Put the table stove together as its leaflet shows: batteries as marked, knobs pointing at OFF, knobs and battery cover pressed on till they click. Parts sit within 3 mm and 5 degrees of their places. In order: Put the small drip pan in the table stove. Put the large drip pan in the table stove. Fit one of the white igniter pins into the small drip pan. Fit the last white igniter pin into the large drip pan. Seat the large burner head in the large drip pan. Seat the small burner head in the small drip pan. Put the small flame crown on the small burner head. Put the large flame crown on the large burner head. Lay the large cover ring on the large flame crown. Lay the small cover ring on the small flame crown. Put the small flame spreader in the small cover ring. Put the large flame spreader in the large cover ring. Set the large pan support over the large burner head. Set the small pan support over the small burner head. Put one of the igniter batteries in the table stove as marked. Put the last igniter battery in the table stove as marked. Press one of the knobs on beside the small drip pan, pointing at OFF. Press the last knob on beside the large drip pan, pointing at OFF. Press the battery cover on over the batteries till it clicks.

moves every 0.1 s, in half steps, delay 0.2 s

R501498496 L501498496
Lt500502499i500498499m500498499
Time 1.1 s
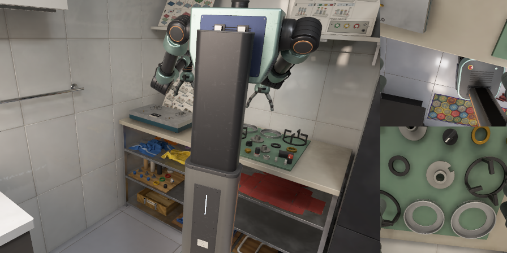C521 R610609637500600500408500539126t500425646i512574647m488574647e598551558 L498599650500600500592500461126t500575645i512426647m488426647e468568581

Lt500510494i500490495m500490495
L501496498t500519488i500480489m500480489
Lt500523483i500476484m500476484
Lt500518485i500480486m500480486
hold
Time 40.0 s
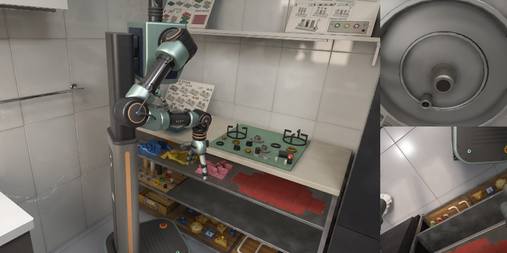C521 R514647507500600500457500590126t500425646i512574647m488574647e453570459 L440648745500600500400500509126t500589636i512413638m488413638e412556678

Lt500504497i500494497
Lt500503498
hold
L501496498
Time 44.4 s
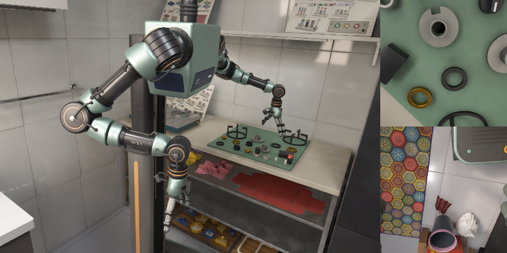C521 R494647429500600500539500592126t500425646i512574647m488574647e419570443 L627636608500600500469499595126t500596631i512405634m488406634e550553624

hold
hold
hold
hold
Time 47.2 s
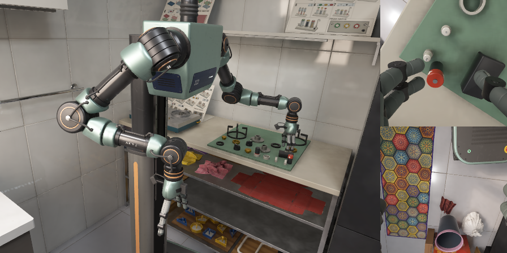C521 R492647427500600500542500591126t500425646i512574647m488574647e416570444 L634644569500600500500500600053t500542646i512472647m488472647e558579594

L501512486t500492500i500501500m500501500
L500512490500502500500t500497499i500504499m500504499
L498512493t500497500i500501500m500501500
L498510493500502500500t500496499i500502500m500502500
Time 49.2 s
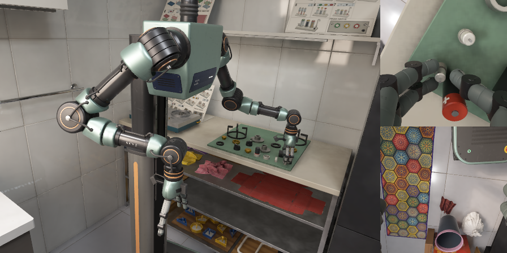C521 R492647427500600500542500591126t500425646i512574647m488574647e416570444 L634659564500600500505500600012t500516646i512487647m488487647e558585583

L497498500t500495500i500506500m500506500
Lt500498499i500503499m500502499
Lt500497498i500504498m500503498
hold
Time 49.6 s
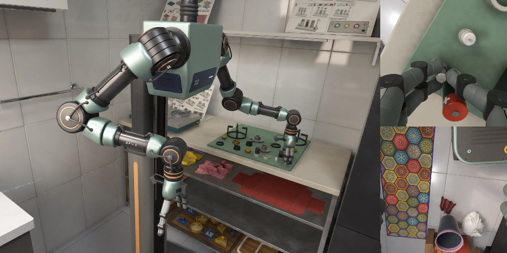C521 R492647427500600500542500591126t500425646i512574647m488574647e416570444 L634659564501600500505500600002t500511646i512492648m488492648e558585583

Lt500495498i500506497m500505498
Li500506498
Lt500496499
hold
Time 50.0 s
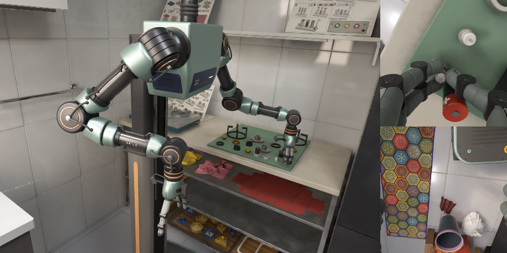C521 R492647427500600500542500591126t500425646i512574647m488574647e416570444 L634659564501600500505500600001t500510645i512492648m488492647e558585583

Lt500496499i500507497m500506498
L499490502t500495498
L497478500
L497458500
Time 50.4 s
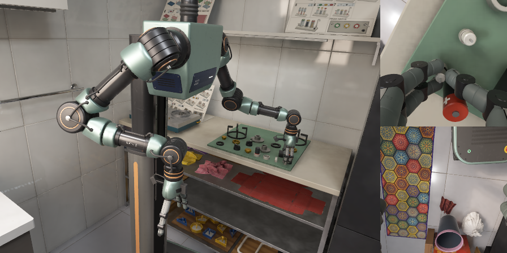C521 R492647427500600500542500591126t500425646i512574647m488574647e416570444 L634659564501600500505500600000t500510645i512492648m488492647e558585583

L497438500t500496499i500505499m500504499
L502430504500490500500
L507436508500474500500
L512448511499458502500t500495498i500505498m500504498
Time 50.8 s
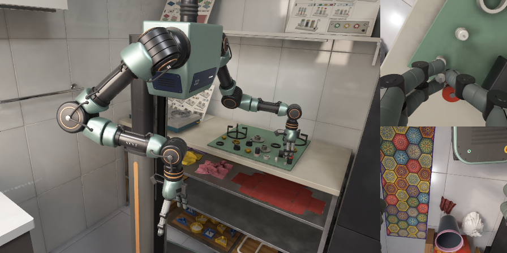C521 R492647427500600500542500591126t500425646i512574647m488574647e416570444 L634650564501600500505500600000t500510646i512493648m488493647e557583587

L517456518499444502500
L517462520500440500500
L516468519500442500500
L514472515498452499500
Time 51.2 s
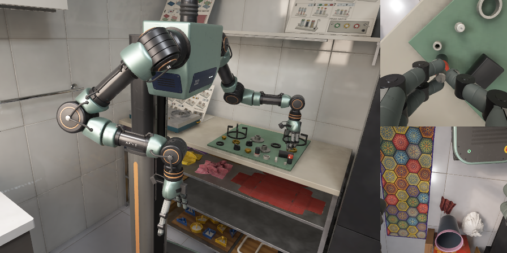C521 R492647427500600500542500591126t500425646i512574647m488574647e416570444 L636639567500600500473500596000t500510646i512494648m488494647e560579592

L509480512500464500500
L504488505500478500500
hold
L500496500
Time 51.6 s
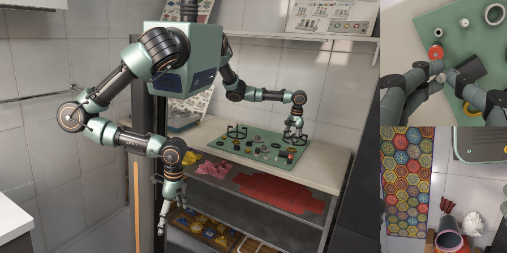C521 R492647427500600500542500591126t500425646i512574647m488574647e416570444 L639635570500600500444500583000t500510646i512494648m488494647e563576594

hold
hold
hold
hold
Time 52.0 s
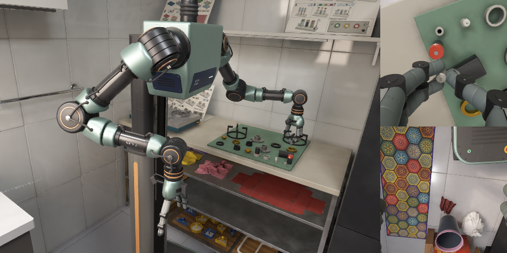C521 R492647427500600500542500591126t500425646i512574647m488574647e416570444 L639634570500600500443500582000t500510646i512494648m488494647e563575594

B496503505
B489509514
B480516526
B472522536
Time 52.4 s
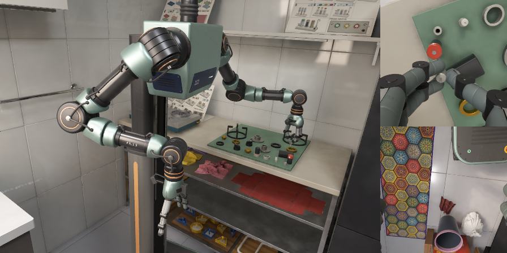C521 R492648427500600500541500591126t500425646i512574647m488574647e416570444 L639634572500600500442500581000t500510646i512494648m488494647e563575595

B464528546
B458533554
B453536561
B448539567
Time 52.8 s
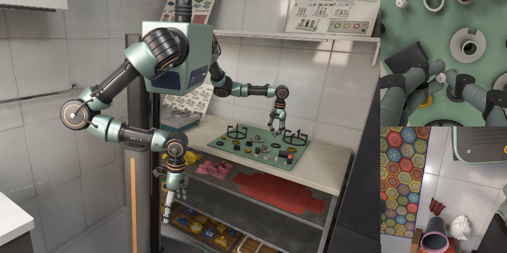C521 R493647440500600500533500595126t500425646i512574647m488574647e416570449 L626634597500600500435500576000t500510646i512494648m488493647e547575614

B445540570
B443542573
B442543574
B443542573
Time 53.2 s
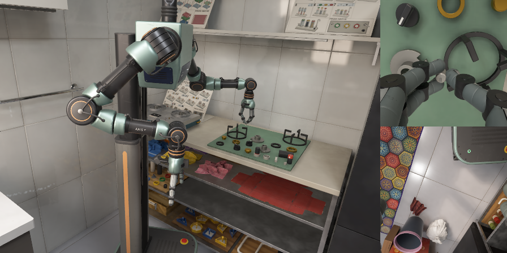C521 R492647468500600500512500599126t500425646i512574647m488574647e414570460 L588635651500600500420500560000t500510646i512494648m488494647e513575646

B444541572
B447538567
B452535561
B460530552
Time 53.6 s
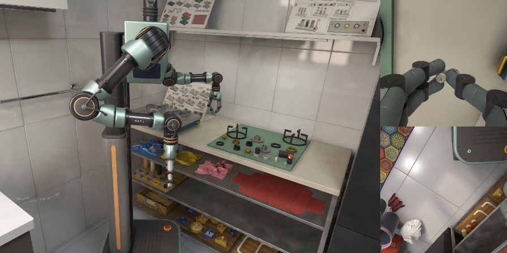C521 R484647495500600500491500600126t500425646i512574647m488574647e411570471 L541635693500600500410500543000t500510646i512494648m488494647e469575673

B466527545
B474521534
B482514524
B490508514
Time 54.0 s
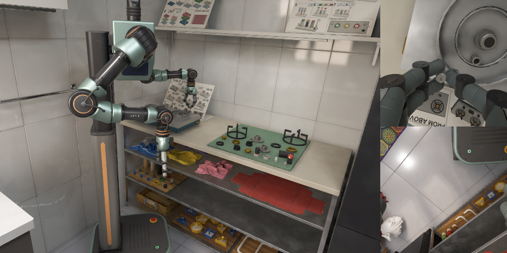C521 R475647513501600500477500597126t500425646i512574647m488574647e406570478 L503634717501600500404501529000t500510646i512494648m488494647e431575688

hold
hold
hold
hold
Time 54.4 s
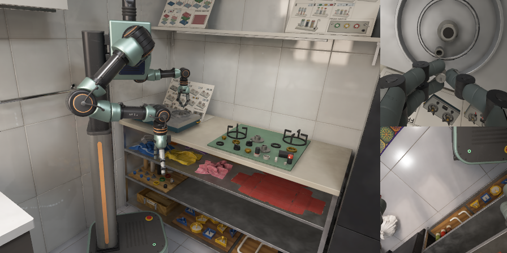C521 R473647516501600500474500596126t500425646i512574647m488574647e405570480 L493634721501600500403501526000t500510646i512494648m488494647e420575691

hold
hold
hold
hold
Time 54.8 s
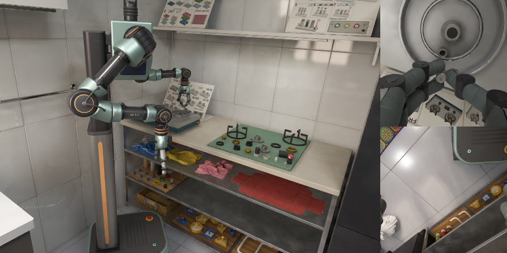C521 R473647516500600500474500597126t500425646i512574647m488574647e405570480 L494634721500600500403500526000t500510646i512494648m488494647e420575691

L500498497
hold
L500500497
L497506490
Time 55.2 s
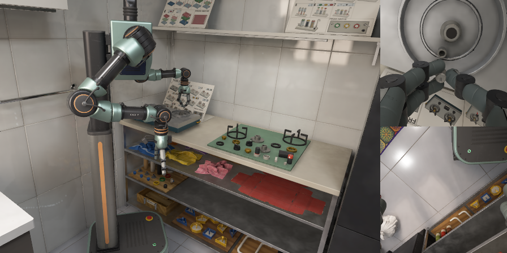C521 R473647516500600500474500597126t500425646i512574647m488574647e405570480 L494634721500600500403500526000t500510646i512494648m488494647e420575691

L494514481
L494518481
L498518486
L499512494
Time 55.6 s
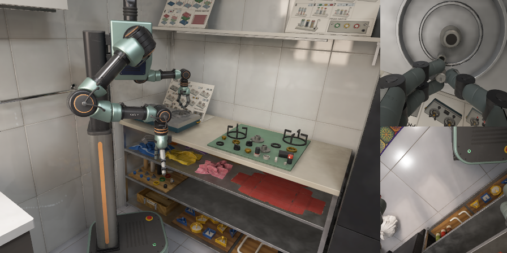C521 R473647516500600500474500597126t500425646i512574647m488574647e405570480 L493637719500600500403500526000t500510646i512494648m488494647e420576690

hold
hold
hold
hold
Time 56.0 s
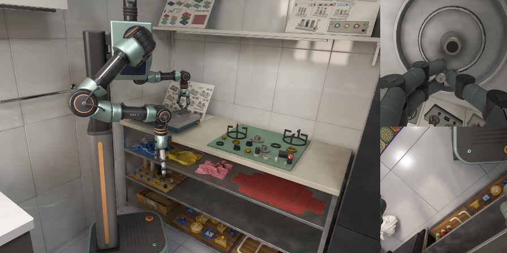C521 R473647516500600500474500597126t500425646i512574647m488574647e405570480 L493639718500600500403500526000t500510646i512494648m488494647e420578688

L498500499
L498504499
L500508497
L500510497
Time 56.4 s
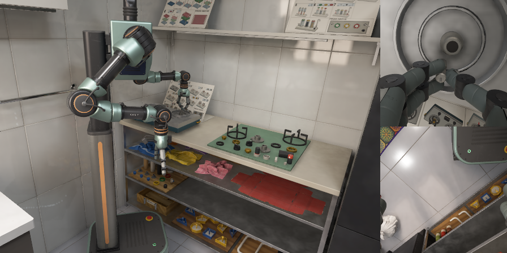C521 R473647516500600500474500597126t500425646i512574647m488574647e405570480 L493639718500600500403500526000t500510646i512494648m488494647e420578688

L498510499
L498508499
L498510499
L500506500
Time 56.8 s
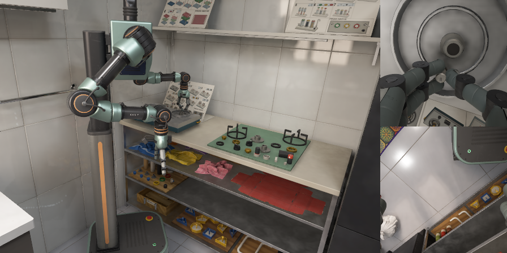C521 R473647516500600500474500597126t500425646i512574647m488574647e405570480 L493642718500600500403500526000t500510646i512494648m488494647e420578687

hold
hold
hold
Lt500498499i500502498m500502499
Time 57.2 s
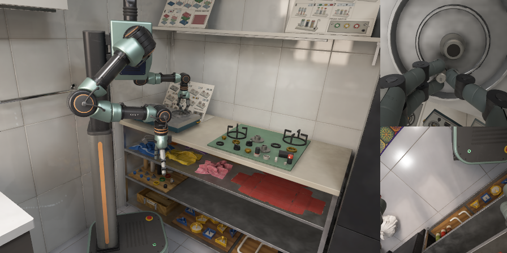C521 R473647516500600500474500597126t500425646i512574647m488574647e405570480 L494643718500600500403500526000t500510646i512494648m488494647e420579686

Lt500505500i500494499m500494500
Lt500513500i500485499m500485500
Lt500515500i500483500m500483500
Li500485500m500485500
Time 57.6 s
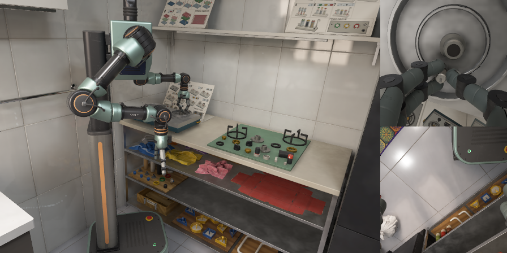C521 R473647516500600500474500597126t500425646i512574647m488574647e405570480 L494643718500600500403500526004t500512646i512491647m488491647e420579686

Li500492500m500492500
hold
hold
L498492499
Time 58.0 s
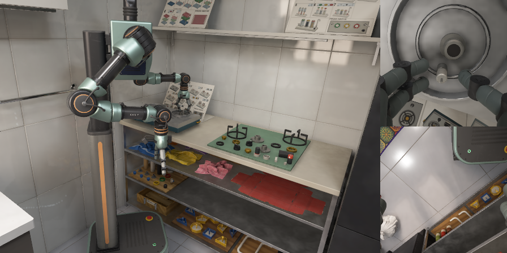C521 R473647516500600500474500597126t500425646i512574647m488574647e405570480 L494643718500600500403500526033t500526646i512475647m488475647e420579686

L498484499
L498470499
L498456499
L498454499
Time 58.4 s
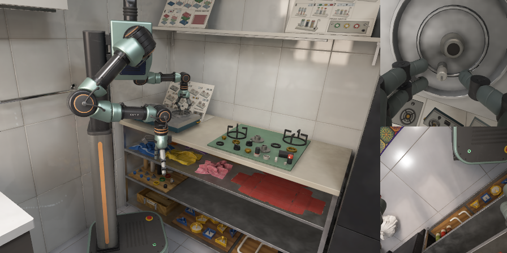C521 R473647516500600500474500597126t500425646i512574647m488574647e405570480 L494641718501600500403500526034t500526646i512475647m488475647e420579687

L498462499
L500476497
L498488499
hold
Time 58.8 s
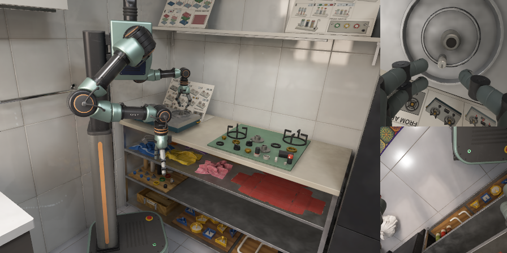C521 R473647516500600500474500597126t500425646i512574647m488574647e405570480 L493633718501600500403500526034t500526646i512475647m488475647e419576690

L498498499
hold
B502499497
B506494489
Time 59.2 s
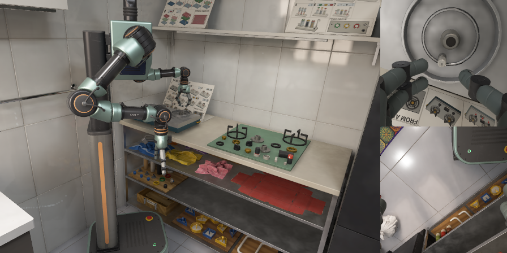C521 R473647516500600500474500597126t500425646i512574647m488574647e405570480 L493632718500600500403500526034t500526646i512475647m488475647e418575691

B513487476
B520479463
B527473452
B532468442
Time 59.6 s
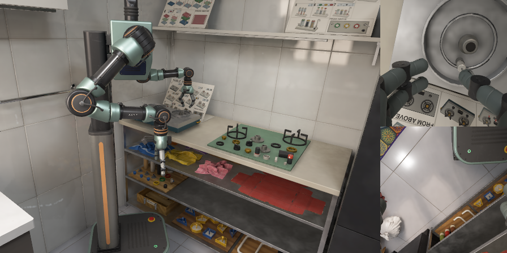C521 R473647513501600500477501597126t500425646i512574647m488574647e405570479 L500632714501600500404501529034t500526646i512475647m488475647e425575689

B537462432
B540458425
B541456422
B543454418
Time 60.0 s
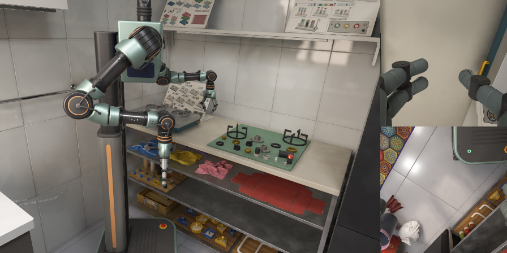C521 R479647495500600500493500600126t500425646i512574647m488574647e405570473 L538632689501600500410501544034t500526646i512475647m488475647e459575677

B543454419
B541456422
B539458425
B536462431
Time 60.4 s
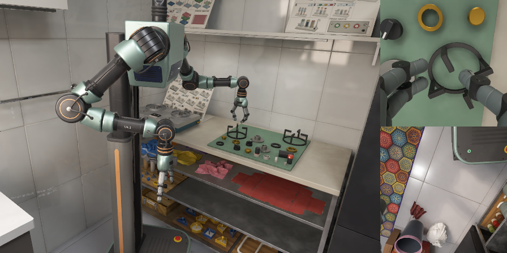C521 R481647466500600500518500598126t500425646i512574647m488574647e404570464 L587632639500600500424500565034t500526646i512475647m488475647e503575651

B532467440
B527472450
B521478461
B514486474
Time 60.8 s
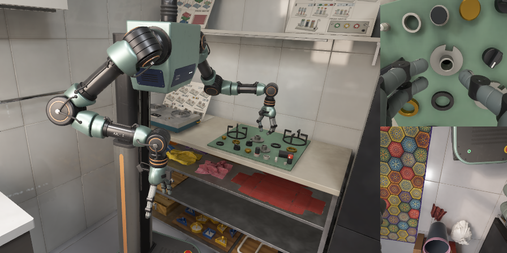C521 R477647444500600500537500593126t500425646i512574647m488574647e401570458 L614632594500600500438500578034t500526646i512475647m488475647e535575621

B507494487
hold
hold
hold
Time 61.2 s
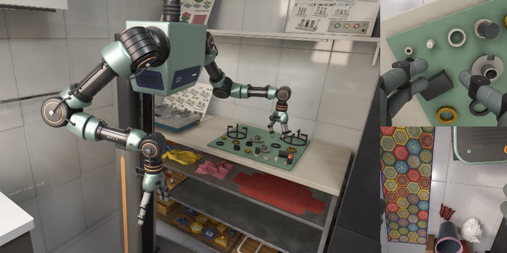C521 R475648437500600500543500590126t500425646i512574647m488574647e399570455 L621632577500600501443500582034t500526646i512475647m488475647e546575606

hold
hold
hold
hold
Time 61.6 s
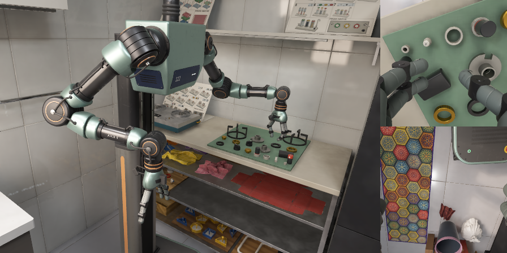C521 R475647438500600500543500591126t500425646i512574647m488574647e400570455 L621632579500600500443501582034t500526646i512475647m488475647e546575606

hold
L500508497500504500500
L500520490500512500500
L503536482500520500500
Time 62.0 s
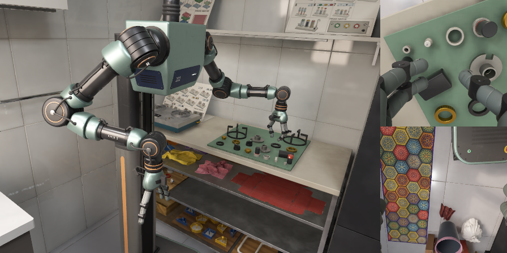C521 R475647438500600500543500591126t500425646i512574647m488574647e400570455 L621632578500600500443500582034t500526646i512475647m488475647e546575606

L505548476500526500500
L508556473500530500500
L506556475500530500500
L506542479501524498500
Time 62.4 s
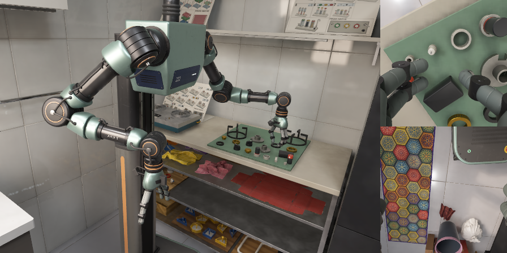C521 R475647438500600500543500591126t500425646i512574647m488574647e400570455 L622641575500600500456500590034t500526646i512475647m488475647e546579600

L502528487501516498500
L500512493
L498502499500502500500
hold
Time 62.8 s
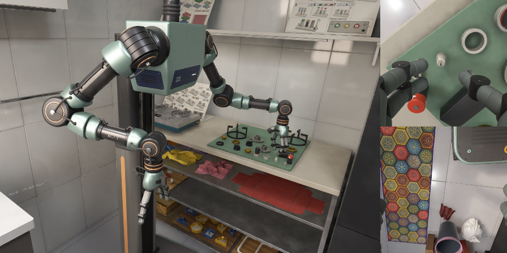C521 R475647438500600500542500591126t500425646i512574647m488574647e400570455 L623649571500600500470500596034t500526646i512475647m488475647e547583592

hold
hold
hold
hold
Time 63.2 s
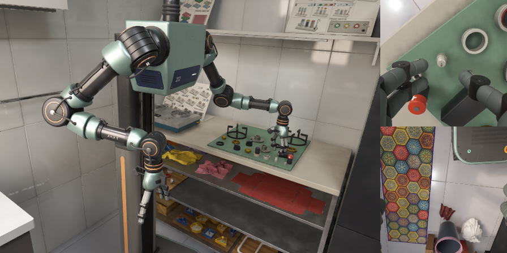C521 R475647438500600500543500591126t500425646i512574647m488574647e400570455 L623649571500600500471500596034t500526646i512475647m488475647e547583592

L499498502
hold
hold
hold
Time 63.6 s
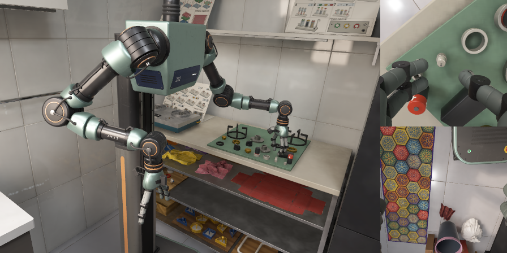C521 R475647438500600500543500591126t500425646i512574647m488574647e400570455 L623649571500600500471500596034t500526646i512475647m488475647e547583592

L496514499t500494500i500505500m500506500
L494528498
L494538498t500494500i500505500m500506500
L498536499t500494500i500505500m500506500
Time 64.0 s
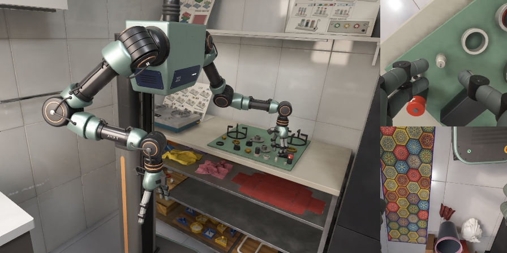C521 R475647438500600500543500591126t500425646i512574647m488574647e400570455 L623651571500600500471500596030t500523646i512477647m488477647e547583592

L498528499t500494500i500505500m500506500
L498518499t500494500i500505500m500506500
Lt500494500i500505500m500506500
L499502502t500494500i500505500m500506500
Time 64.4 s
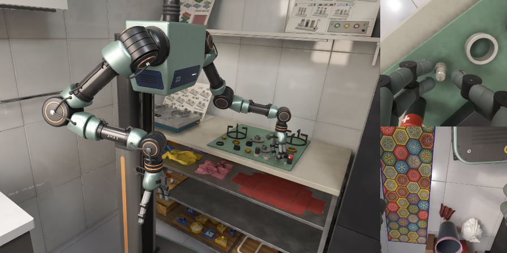C521 R475647438500600500543500591126t500425646i512574647m488574647e400570455 L623658571500600500471500596016t500516646i512483647m488484647e547585589

Lt500494500i500505500m500506500
Lt500494500i500505500m500506500
Lt500499500i500505500m500501499
Li500506500
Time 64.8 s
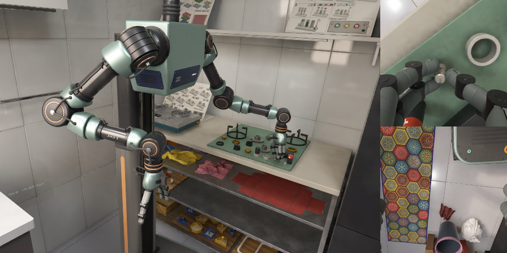C521 R475647438500600500543500591126t500425646i512574647m488574647e400570455 L623659571500600500471500596004t500510646i512488647m488490648e547585588

Li500506500
Lt500495498i500502499m500505499
Lt500493497i500502498m500506498
Li500501498m500505499
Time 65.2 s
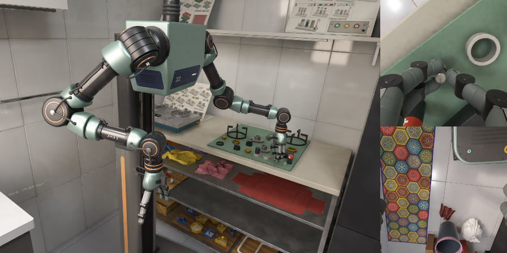C521 R475647438500600500543500591126t500425646i512574647m488574647e400570455 L623659571500600500471500596002t500510646i512492648m488490647e547585588

Lt500495498
hold
L497496500
L497482500
